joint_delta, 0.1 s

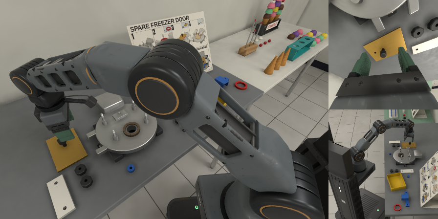R joints 26 46 65 0 69 -43, 580 -255 102, 1 0 -100, -28 96 0, 70. Torso joints 456. Base. Camera 311 108 529, -8 -70 -71, -100 9 2

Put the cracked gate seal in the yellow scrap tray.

R527405625499473641502 B500500500
